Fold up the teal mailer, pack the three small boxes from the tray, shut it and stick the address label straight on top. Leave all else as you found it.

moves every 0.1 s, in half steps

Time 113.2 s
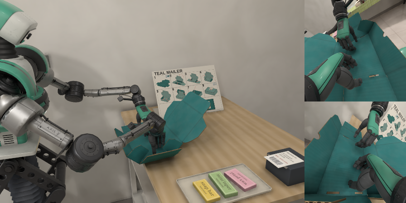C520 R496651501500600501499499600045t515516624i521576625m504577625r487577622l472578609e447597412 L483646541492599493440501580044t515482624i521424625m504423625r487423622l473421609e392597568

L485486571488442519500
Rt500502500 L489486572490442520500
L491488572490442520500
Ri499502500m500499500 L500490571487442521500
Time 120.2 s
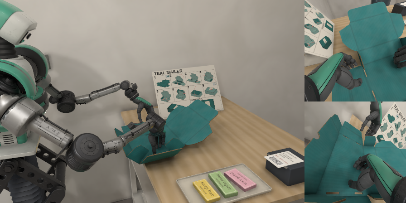C520 R496651501500600500499500600044t515517624i521576625m504576625r487577622l472578609e447597412 L488637555500590457408483465044t515482624i521424626m504423625r487423622l473421609e382608561

L479496523510510488500
L450490544522520475500
L419492547529528467500
L405500532532530463500
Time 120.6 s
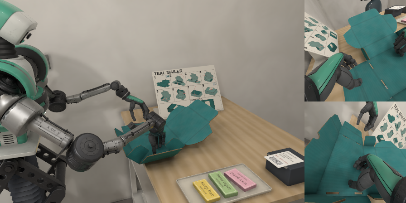C520 R497651501500600500499500600044t515517624i521576625m504576625r487577622l472578609e447597412 L476636562511595471402505478044t515482624i521424626m504423625r487423622l473421609e368608565

L396510505534532462500
L393518481534532462500
L393522466534534464500
L401524460534532464500
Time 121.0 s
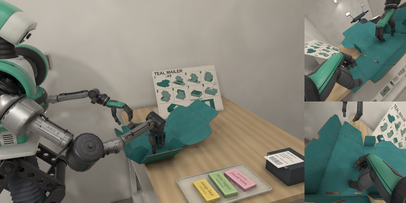C520 R496651501500600500499500600044t515517624i521576625m504576625r487577622l472578609e447597412 L455639558532594489406533507044t515482624i521424626m504423625r487423622l473421609e336604566

L428528441533532466500
L457528425530530467500
L492518427524526474500
L514508446518518480500
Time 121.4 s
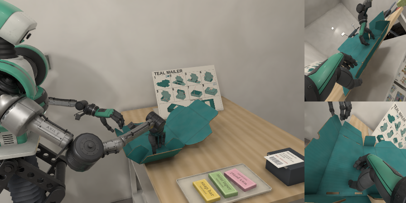C520 R496651501500600500499500600044t515517624i521576625m504576625r487577622l472578609e447597412 L449643544551586499419548532044t515482624i521424626m504423625r487423622l473421609e323597564

L519502472510510488500
L509502490503504497500
hold
hold
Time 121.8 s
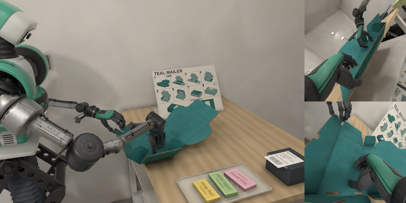C520 R496651501500600500499500600044t515517624i521576625m504576625r487577622l472578609e447597412 L450643542554584500421550536044t515482624i521424626m504423625r487423622l473421609e324599564

L515484505499500504500
L530470505498500508500
L545462503497500510500
L554464499497498510500
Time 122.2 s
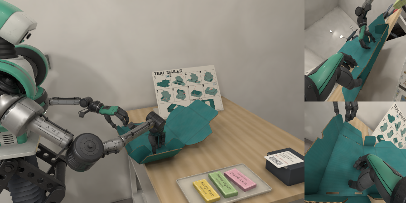C520 R496651501500600500499500600044t515517624i521576625m504576625r487577622l472578609e447597412 L455638543550587500419547536045t515483625i521424626m504423625r487423622l473421609e329602564

L556466485
L551472469500500506500t500498500
L547486453499498516500
L547500445500494529500
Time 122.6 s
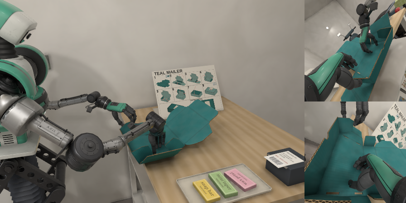C520 R496651501501600500499500600044t515517624i521576625m504576625r487577622l472578609e447597412 L466633536541591500414539534047t513485625i521424626m504423625r487423622l473421609e342610560

L545516438500488544500t501496500
L539530439501486554500t502496499
L525538443501486554500
L512542451500488548500
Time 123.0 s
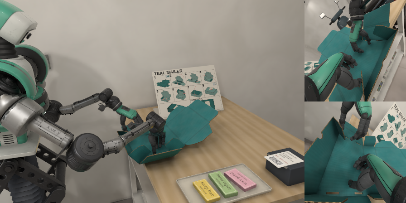C520 R497651501500600500499500600044t515517624i521576625m504576625r487577622l472578609e447597412 L471639525506600503403505524043t514481624i521424626m504423625r487423622l473421609e365617551

L501544463498490541500t502499500
L496542472498492535500
L495530482498496520500t502501501
L497516491
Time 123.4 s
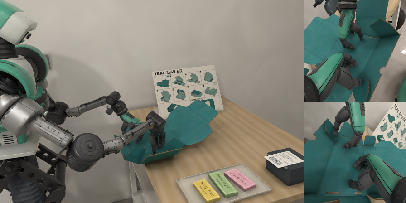C520 R497651501500600500499500600044t515517624i521576625m504576625r487577622l472578609e447597412 L469646520487599502403486519042t514481624i521424626m504423625r487423622l473421609e375618546

Lt503502501
L500504500500500500500
Lt504502500
L503498505501500496500
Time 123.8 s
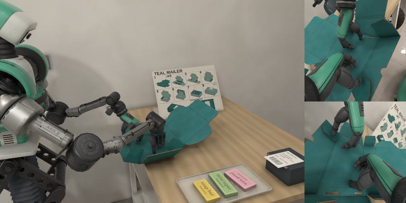C520 R496651501500600500499500600044t515517624i521576625m504576625r487577622l472578609e447597412 L469646520486599502403486520043t514481624i521424626m504423625r487423622l473421609e375618546

L506472523501506475500t504502500
L507444546500510452500t503502500
L493436567499514433500
L473448578501516427500t500501500
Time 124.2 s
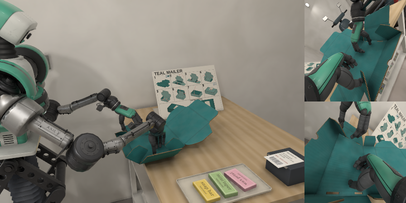C520 R497651501500600500499500600044t515517624i521576625m504576625r487577622l472578609e447597412 L469636529522598502406520528045t518483624i521424626m504423625r487423622l473421609e362617552

L455470576502516436500t498500500e352458550
L451488567502512452500t497499500
L469498543500506473500
hold
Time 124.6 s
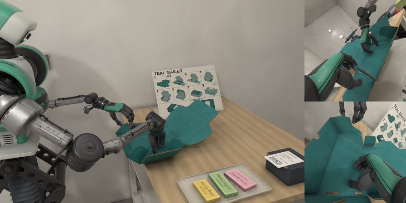C520 R496651501500600500499500600044t515517624i521576625m504576625r487577622l472578609e447598412 L462632539549587499418546535044t515483624i521424626m504423625r487423622l473421609e337608562

hold
hold
hold
L501498504499500502500
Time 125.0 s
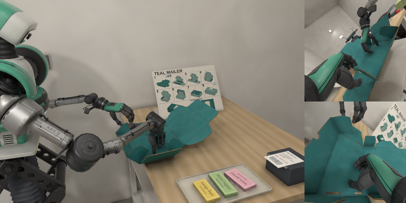C520 R496651501500600500499500600044t515517624i521576625m504576625r487577622l472578609e447597412 L462633539549587500418546535044t515483624i521424626m504423625r487423622l473421609e337607562

L499482516488506511500
L501466532477514522500
L507458546468518530500
Rt500503500 L518458553465520535500e562450564
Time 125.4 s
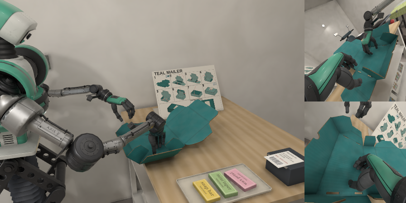C520 R496651501500600500499500600044t515517624i521576625m504576625r487577622l472578609e447597412 L462626546533593481415538536044t515483624i521424626m504423625r487423622l473421609e342598574

L539474551460522536500
L560494545461524534500
L570510537461524534500
L572516532463524535500
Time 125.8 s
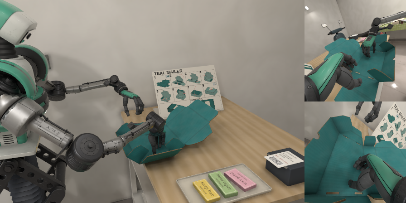C520 R496651501500600500499500600044t515517624i521576625m504576625r487577622l472578609e447597412 L470625553507589456413527541044t515483624i521424626m504423625r487423622l473421609e365597577

L560516524469518528500
L543514517479512521500
L522510511490506512500
hold
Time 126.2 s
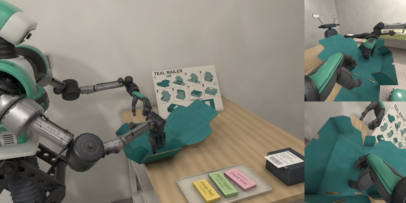C520 R497651501500600500499500600044t515517624i521576625m504576625r487577622l472578609e447597412 L478627557488580441413521545044t515483624i521424626m504423625r487423622l473421609e386596573

hold
hold
Lt504498501i500496500
Lt529483498i501481499m500490502r500496501l499499500
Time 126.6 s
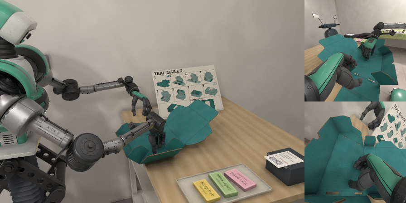C520 R496651501500600500499500600044t515517624i521576625m504576625r487577622l472578609e447597412 L478627557488580442413520545044t518481625i521421626m504423625r487423622l473421609e386596573

Lt549462486i503460492m500467503r499483501l497491499
Lt547443468i505443475m500438488r497452491l494481495
Lt519436456i504455474m500438476r496447483l490467485
Lt491449463i502478483r497460481l491467480
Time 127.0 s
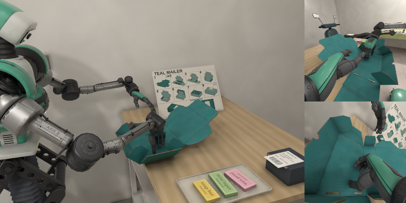C520 R496651501500600500499500600044t515517624i521576625m504576625r487577622l472578609e447597412 L478627557489580442413520545047t572426596i526365606m504363617r484378615l466401604e386596573

Lt485470478i501492492m500485487
Lt490488491i500496496m500497496r499490491l498491491
Lt496497499m500497496r499493493l499496495
L514508489t497499500i500499499m500499498l499498498
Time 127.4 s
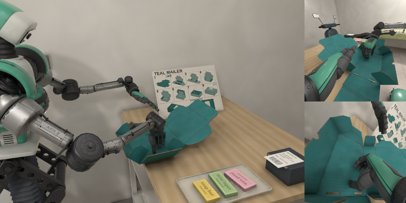C520 R496651501500600500499500600044t515517624i521576625m504576625r487577622l472578609e447597412 L478627557489580442413520545030t558397574i526356597m504348603r483357600l461378587e386596573

L532522470l500499498
L548538452
L557548442l500499498
L547552445l499498498
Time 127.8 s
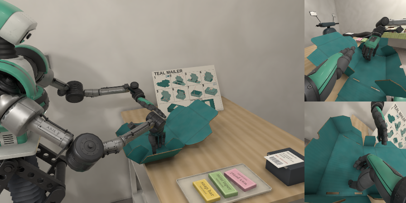C520 R496651501500600500499500600044t515517624i521576625m504576625r487577622l472578609e447597412 L486634548488580441413520545029t555396574i526356597m504347602r482355598l461379588e393597567

L529548458
L511536476l499498497
L505518491500500500500l500498498
Ll500500499
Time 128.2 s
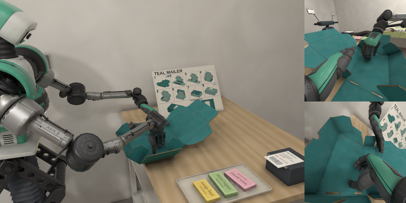C520 R496651501500600500499500600044t515517624i521576625m504576625r487577622l472578609e447597412 L490641542488580441413520545029t555396574i526356597m504347602r482355598l460376584e397598562

Ll500501501
hold
L503506503
L504512507
L493514508497506497500
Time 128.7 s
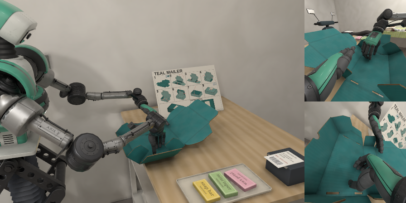C520 R496651501500600500499500600044t515517624i521576625m504576625r487577622l472578609e447597412 L490642543488580442413520545029t555396574i526356597m504347602r482355598l460377585e398598562

L477510506490514491500
L466508502487518488500
L463508499489518488500
L463510497492516491500
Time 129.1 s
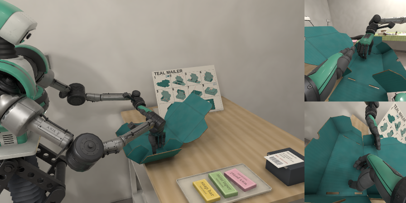C520 R496651501500600500499500600044t515517624i521576625m504576625r487577622l472578609e447597412 L484643544488577437421531553029t555396574i526356597m504347602r482355597l460376584e396599562

L464510496492514493500
L464512496491514495500l500502503
L466516496492514498500l500503503
L466518494494512498500l499503504
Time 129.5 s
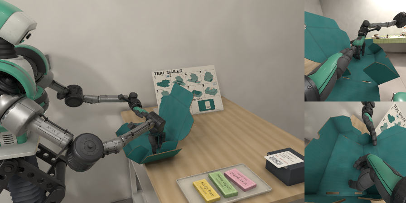C520 R496651501500600500499500600044t515517624i521576625m504576625r487577622l472578609e447597412 L477643543488575435429539559029t555396574i526356597m504347602r482355598l462375582e393601562

L466520494494510498500
L470520495496508501500l497505505
L478520496
L487518496
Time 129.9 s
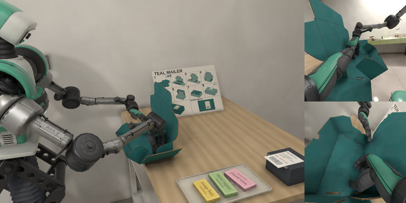C520 R496651501501600500499500600044t515517624i521576625m504576625r487577622l472578609e447597412 L472645542487574434434543562029t555396574i526356597m504347602r482355598l462376585e389604562

L490520497l496503503
L492518498
Ll496504504
Ll496505505
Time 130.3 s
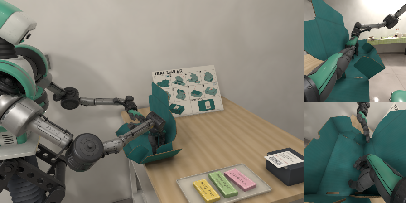C520 R496651501500600500499500600044t515518624i521576625m504576625r487577622l472578609e447597412 L470646541488575435435544562029t555396574i526356597m504347602r482355598l461376584e388604562

Ll496505505
L498516499l496505505
Ll496505505
hold
R499508498 Ll496505506
R499484498e505492489 Ll496506506
R494458498e510486480
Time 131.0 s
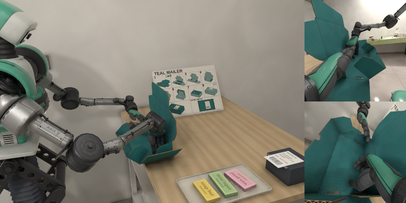C520 R496649500500600500499500600041t515520624i521575625m504576625r487577622l472578609e447597411 L471646541488575435435544562029t555396574i526356597m504347602r482355598l461377585e388604563

R484434499t500498500i500501500m500501500 Ll496506506
R471424498503502505500 Ll495505505
R469410499505506512500
R460414503510514524500
